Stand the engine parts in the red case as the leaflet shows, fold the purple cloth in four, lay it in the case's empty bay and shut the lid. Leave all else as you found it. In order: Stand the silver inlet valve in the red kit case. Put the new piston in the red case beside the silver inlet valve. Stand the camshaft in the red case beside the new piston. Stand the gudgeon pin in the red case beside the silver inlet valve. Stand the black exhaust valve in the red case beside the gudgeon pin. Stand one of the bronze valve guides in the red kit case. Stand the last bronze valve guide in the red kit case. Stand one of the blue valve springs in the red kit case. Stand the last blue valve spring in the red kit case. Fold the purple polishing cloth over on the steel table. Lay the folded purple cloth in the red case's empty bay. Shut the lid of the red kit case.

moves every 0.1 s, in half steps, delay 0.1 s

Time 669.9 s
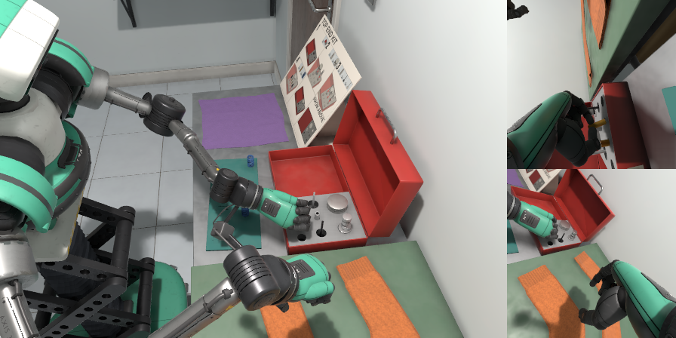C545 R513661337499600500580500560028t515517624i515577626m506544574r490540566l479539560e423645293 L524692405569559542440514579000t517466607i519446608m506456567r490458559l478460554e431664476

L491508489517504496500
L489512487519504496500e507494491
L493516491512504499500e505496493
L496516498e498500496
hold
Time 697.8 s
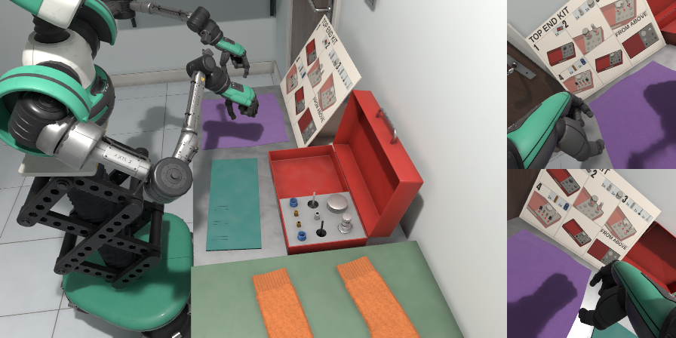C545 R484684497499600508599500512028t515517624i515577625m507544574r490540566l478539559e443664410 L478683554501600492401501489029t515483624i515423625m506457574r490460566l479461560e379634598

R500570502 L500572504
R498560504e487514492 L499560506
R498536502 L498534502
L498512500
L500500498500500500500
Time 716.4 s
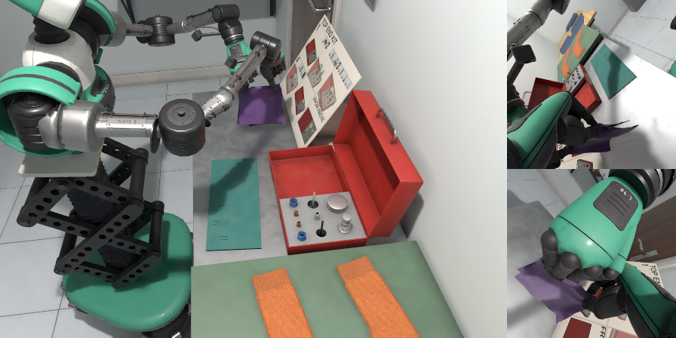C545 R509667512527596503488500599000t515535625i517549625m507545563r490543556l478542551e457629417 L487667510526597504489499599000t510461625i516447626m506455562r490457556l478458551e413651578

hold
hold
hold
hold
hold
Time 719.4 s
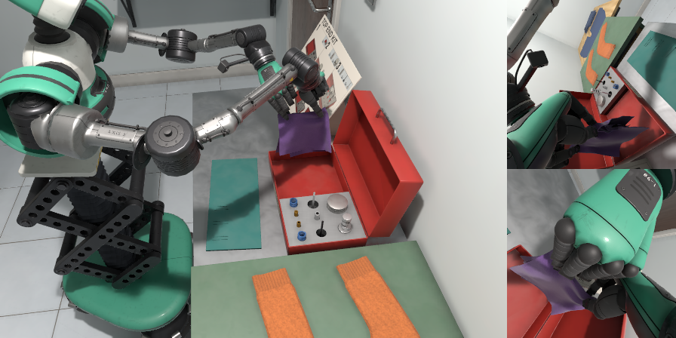C545 R538660466548588493488514598000t515535625i517549625m507545563r490543556l478542551e455626397 L516659464546588493489513599000t510460625i517448626m506455562r490457556l478458551e437649544

R512516417486500498500e488496466 L508516414486500496500
R509518419486500498500e488496466 L508518416486500496500
R508520426490500499500e487500470 L507520424488500497500
R507524436490500499500 L504524434490500499500
R506526446492500499500 L502528444490500499500e500500468
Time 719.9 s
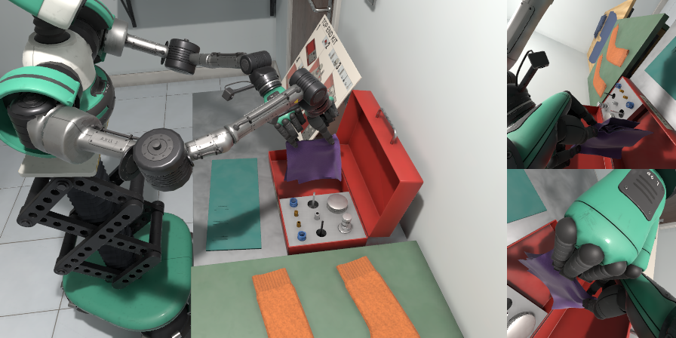C545 R541664444550585484488525596000t515535625i517549625m507545563r490543556l478542551e451626388 L520664441549586484490524597000t510460625i517448626m506455562r490457556l478458551e439650529

R505530456492500499500 L501532456492500497500e502496480
R503538474494500499500 L501536472494500497500e501498494
R501544492496500500500 L499542490494500499500e497504506
R498542518500500500500 L496542520498500500500e495514524
R495534542504500500500 L493534542502500500500
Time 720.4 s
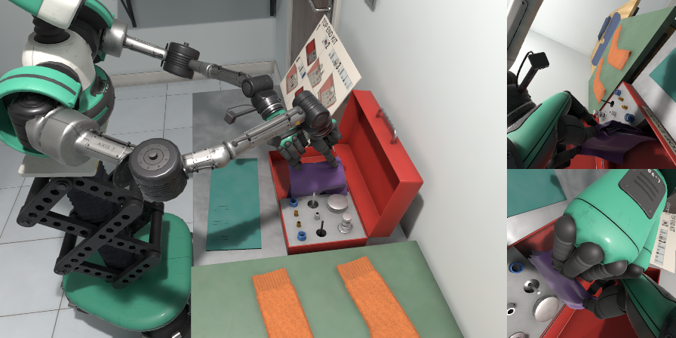C545 R543673434550584479489531594000t515535625i517549625m507545563r490543556l478542551e450628385 L521673431550584479490530595000t510460625i517448626m506455562r490457556l478458551e439650524

R494526556506500501500 L494526554506500501500t507476491i504523490
R493518558508500501500 L493520558508500501500t506483495i503516494
R494522556508500501500 L494522556510500501500t506485496i502514495
R494528554508500501500 L494528554510500501500
R495534548510500501500 L494534550510500501500
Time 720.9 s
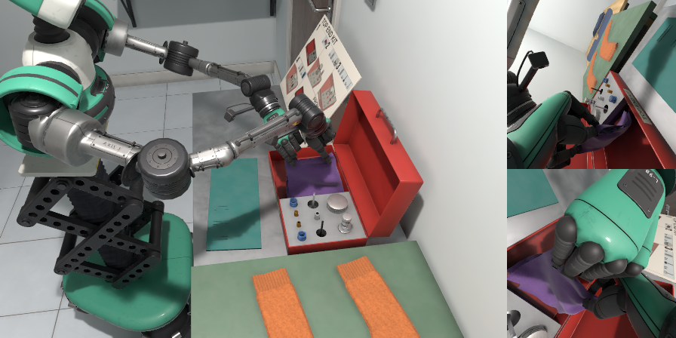C545 R541681448549585483488525596000t515535625i517549625m507545563r490543556l478542551e451633390 L519681445550585484490524596000t512461626i520448626m506455562r490457556l478458551e436653535

R495540544510500501500 L495538546510500501500
R495544540510500499500 L495544540510500503500
R496548534512500499500 L496548534510500503500
R497552526512500501500 L497552526512500501500
R498552518512500501500 L498552520512500501500
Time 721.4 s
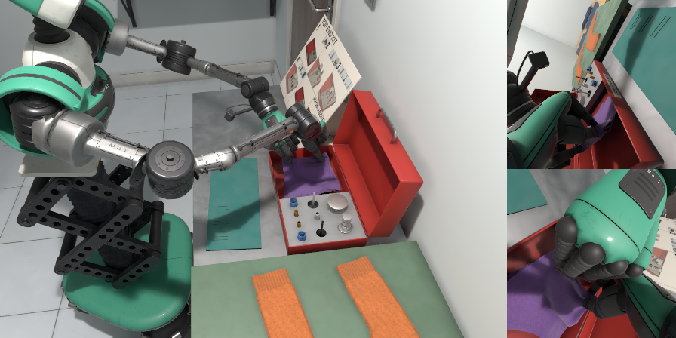C545 R539693459549587491488516598000t515535625i517549625m507545563r490543556l478542551e452640395 L518692457548587492489515598000t509461626i516448626m506455562r490457556l478458551e433656542

R499534510 L499532512508500501500
hold
hold
hold
hold
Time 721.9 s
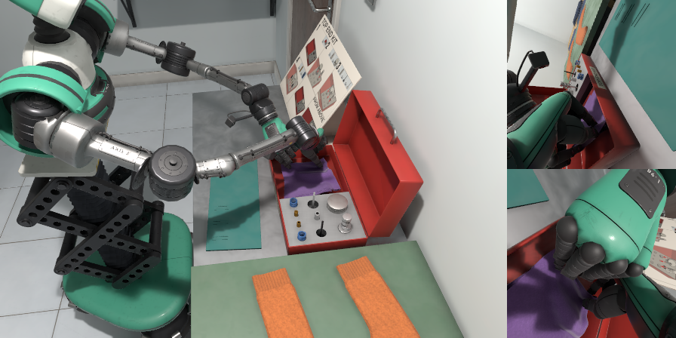C545 R539700462548588496488511599000t515535625i517549625m507545563r490543556l478542551e451644398 L517699460548588497489509599000t509461626i516448626m506455562r490457556l478458551e433658542

hold
R500498500t503524491i504479490 Lt506485496i502513496m500500501
R498496500t502514495i502491496m500499503r499499502l501499502e502492496 Lt506494498i501504498m500501504r500501502l501501502
R498494500t501498498i499509500m500499506r500498506l500499504 L498496500t506507499i499490500m500501508r500503505l501501503
R500494500t501490499i498519500m500497509r500497509l501498508 L500494500t505514499i498481501m500499508r500501506l501502507
R500492500t500488500i497520500m500499508 L500490500t505514499i498478500m500501508r500501505l501502506
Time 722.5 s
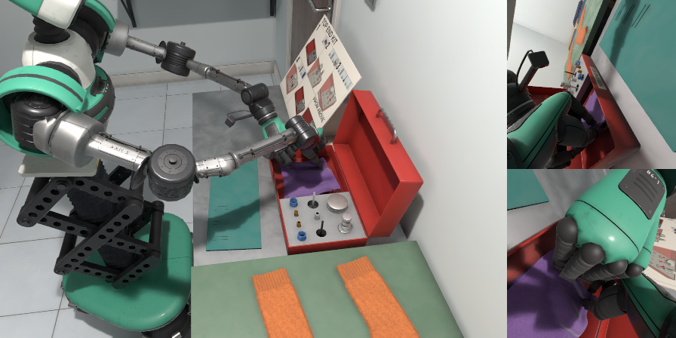C545 R539699462548588496488511599000t515535624i517553625m507544567r490542559l478541553e451643397 L517699460548588497489510599000t513464625i516445626m506456568r490459559l479459553e433658542

R498484500i498515500m500500502r500499505 L496484502i499488499m500501505
R490452497t500496500i500505500m500500502 L473456511t500504500i500498499r500500502l500501502e496488536
R483420490502502498500t500499500m499501502l500499501 L449432524500498500500r500500502l500500502e489484559
R495414477514518498500i500499500 L444432550499486506500r500500502
R512422467528534497500 L453446575501474512500r500500502
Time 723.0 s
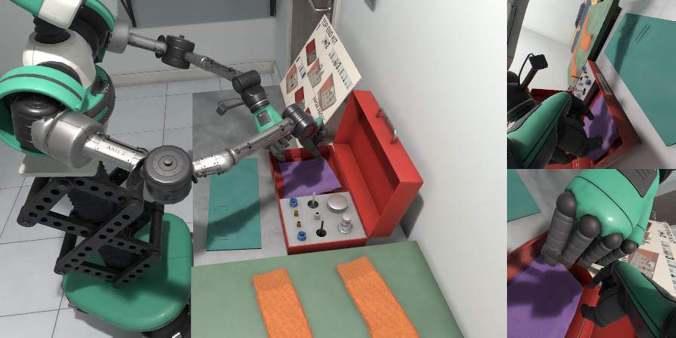C545 R537687461549587496491509599017t515524624i515570625m506543573r490540566l479539559e451639392 L510688464548588497487510599018t515476625i515430625m506457574r490459564l479461559e432655549

R527430459535542496500 L462458590500470514500
R535430454535544494500 L467462595500468514500
R537428454535544494500 L467466597502468516500r500501500
R537426456535544494500e484484466 L467464597502468516500
R539430462535544492500 L467464597500466514500
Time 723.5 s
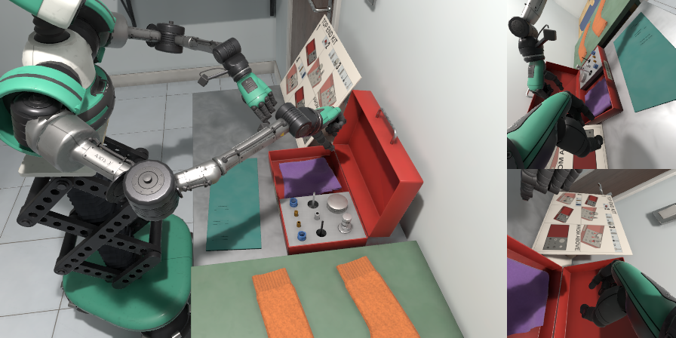C545 R546667449552585504530477593018t515524624i515570625m506543574r490540566l479539560e445637379 L500677488536593509459507591018t515476625i515430625m506457574r490460566l479461560e423652567

R540436470535544492500 L467464599500466514500
R541440475537544494500 L467466595502468516500
R541440476537546494500 L472470585502472514500e465466544
R543442479535546494500 L482480552501482510500
R543442479535546492500 L494492519
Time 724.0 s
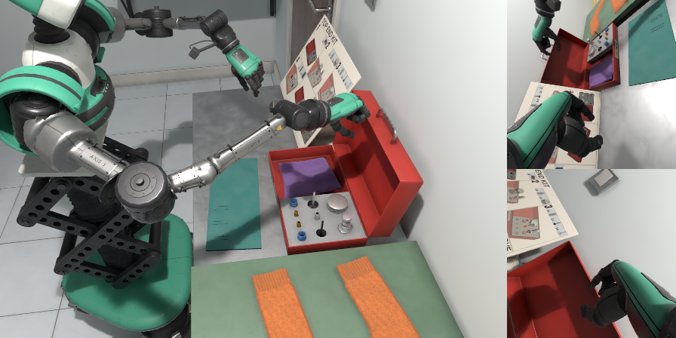C545 R557650442560580508561448560018t515524624i515570625m506543574r490540566l479539560e444635376 L491668513521596518435500576018t515476625i515430625m506457574r490460566l479461560e412645582

R545442477535546492500
R543446479533542494500
R526468487519528496500
hold
R500498500500502498500
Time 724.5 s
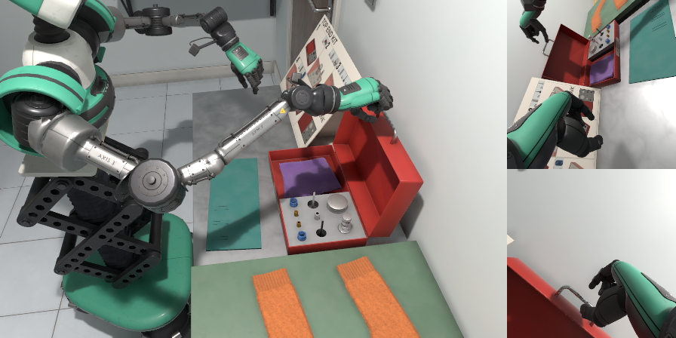C545 R567638437566575507572435523018t515524624i515570625m506543574r490540566l479539560e447638384 L491668513519597518434499575018t515476625i515430625m506457574r490460566l479461560e411644583

hold
hold
R516518500t500503500i500499500
R532534500t500505500i500496500
R532536500
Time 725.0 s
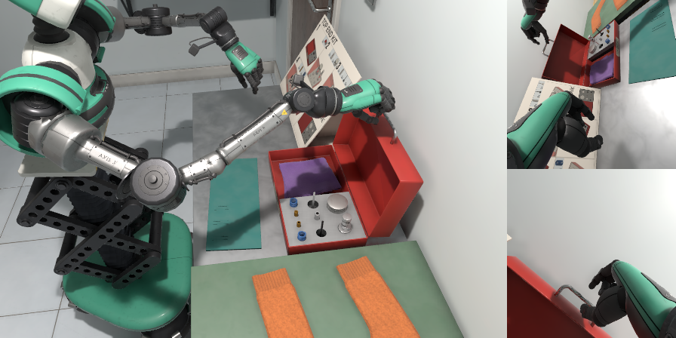C545 R569640437566575507572434523017t515525624i515570625m506543574r490540566l479539560e448639385 L490668513519596518434499575018t515476625i515430625m506457574r490460566l479461560e411644583

R524528501t500504500i500496500
R512514499t500504500i500496500
Ri500496500
Rt500504500i500496500
R500500500t500504500i500496500
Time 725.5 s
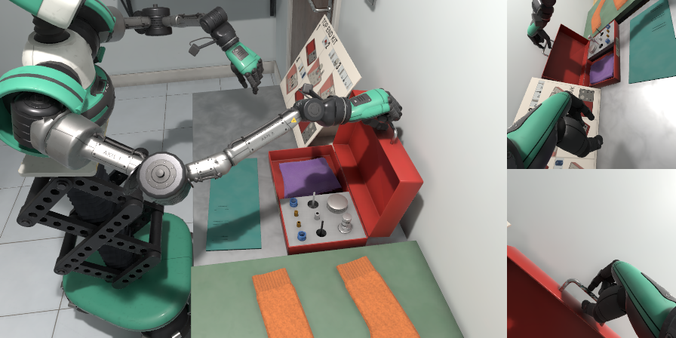C545 R573645437566575507572434523007t515531624i516564625m506544574r490540566l479539560e449640390 L490668513519596518434499575018t515476625i515430625m506457574r490460566l479461560e411644583

Rt500504500i500496500
Rt500504500i500496500
Rt499504500i500496500
Rt500504500i501496500
Rt500504500i501495500
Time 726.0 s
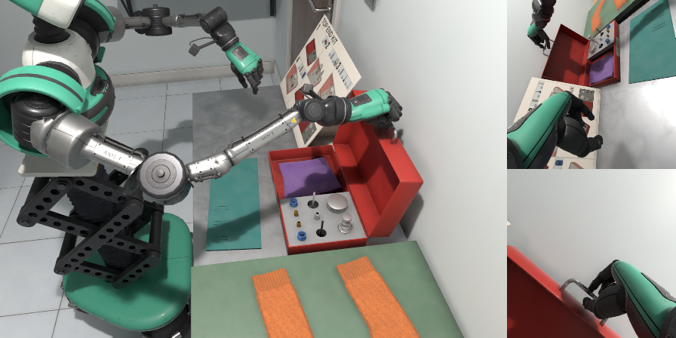C545 R574645437566575507572434523000t515537624i516558625m506544574r490540566l479539560e450640390 L490668513519596518434499575018t515476625i515430625m506457574r490460566l479461560e411644583

Rt500504500i500495500
Rt500504500i500495500
Rt500501500
R498496500t501505498i501496498m500500499r500500499l500501499
Rt501509496i502492496m501500497r500500497l501500497
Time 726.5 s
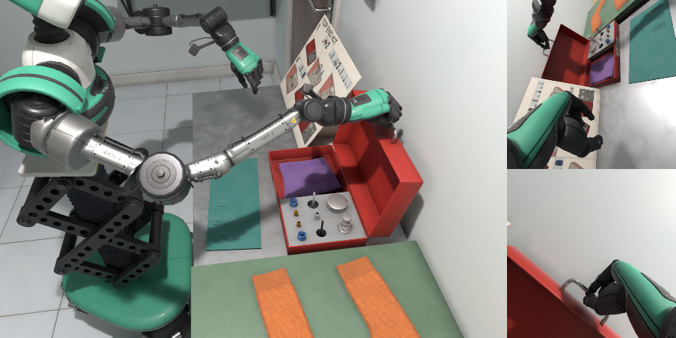C545 R574645437566575507572434523000t515540625i516554626m506544574r490540566l479539560e449640390 L490668513519596518434499575018t515476625i515430625m506457574r490460566l479461560e411644583

Ri501493497
Rt500510497i501493497m500500497r500500497l501501497
Ri501493498m500500497r500500497l501500497 L498498500
Rm500500497
R488494499m500500497r500500497l500500498
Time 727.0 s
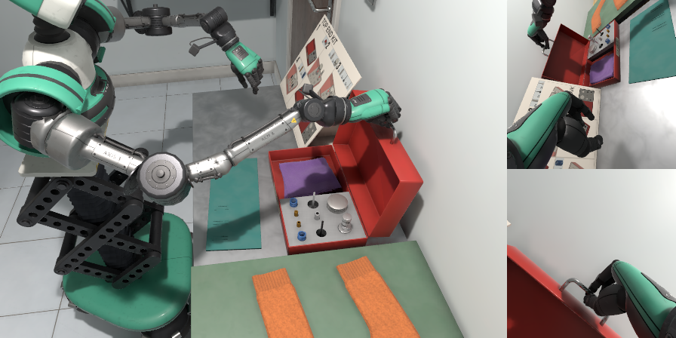C545 R574645437566575507572434523000t515541624i517552625m506544570r490540561l479539555e449640390 L491668513519596518434499575018t515476625i515430625m506457574r490460566l479461560e411644583

R472488499500500502500m500500497r500500497l500500498
R450484496500500504500m500500497l500500498
R430484494500500504500m500500497r500501498l500501498
R414486492499500506500m500500497e461506437
R402494491497500506500e455502433
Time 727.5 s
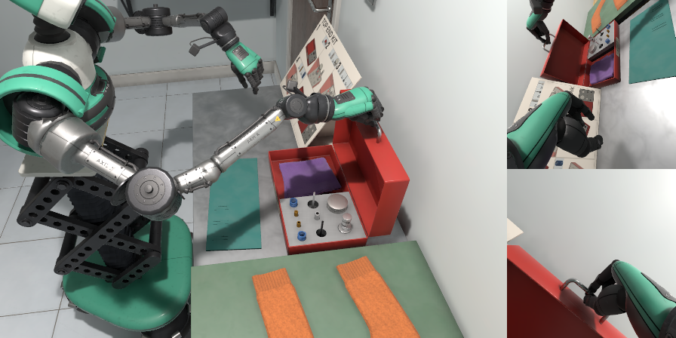C545 R562643436564576507573436523000t515541625i517552625m506544565r491540558l479540552e445642382 L491668513519597518434499575018t515476625i515430625m506457574r490460566l479461560e411644583

R398504492499500506500m500501498r499501499l500501499e449502434
R398512492499500508500
R400522491499498508500l500501499
R402532491499498508500r500501499
R406542491499500508500
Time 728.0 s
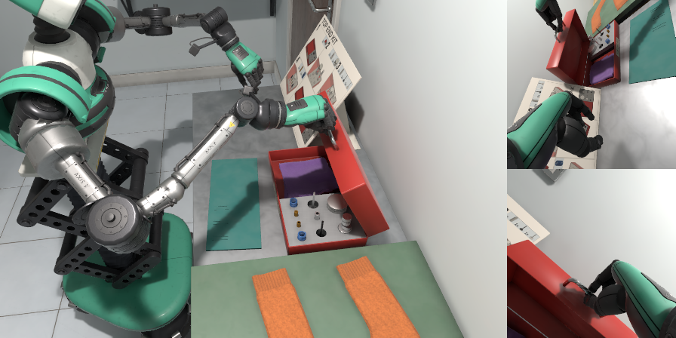C545 R535647433560579506577440523000t515540625i517552625m506545563r490541557l478541551e431643365 L491668513519597518434499575018t515476625i515430625m506457574r490460566l479461560e411644583

R412552494499500508500t501510497r500502499
R418560495497500508500
R424568493499500508500
R434576495499500508500
R442582495499500508500
